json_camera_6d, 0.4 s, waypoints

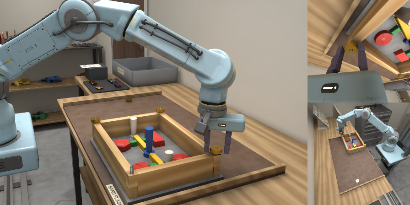R 139 110 757, -1 95 32, -98 -7 19, 37. Base. Camera 445, 1 -95 -32
{"arm": {"position": [0.139, 0.110, 0.757], "rotation": [-0.200, 0.309, -0.930, -0.980, -0.072, 0.186], "gripper": 0.037}, "base": [0.000, 0.000, 0.000]}

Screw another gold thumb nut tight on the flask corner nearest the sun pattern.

{"arm": {"position": [0.142, 0.115, 0.746], "rotation": [0.478, 0.280, -0.832, -0.878, 0.144, -0.456], "gripper": 0.026}, "base": [0.000, 0.000, 0.000]}
